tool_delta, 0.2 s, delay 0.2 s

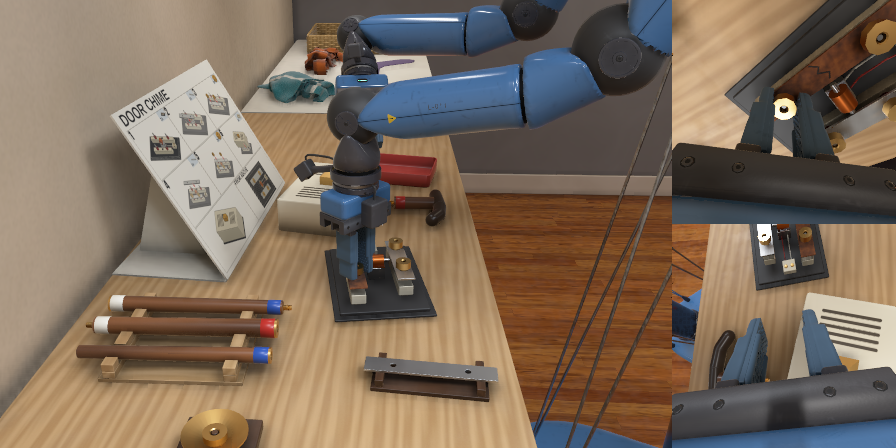R 49 352 1112, 6 71 -70, -100 0 -9, 36. L 24 452 826, 0 100 0, 72 0 70, 22. Base. Camera 509, -1 42 91, 100 1 0

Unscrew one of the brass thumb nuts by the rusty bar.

L500500500500500469515 B500500500
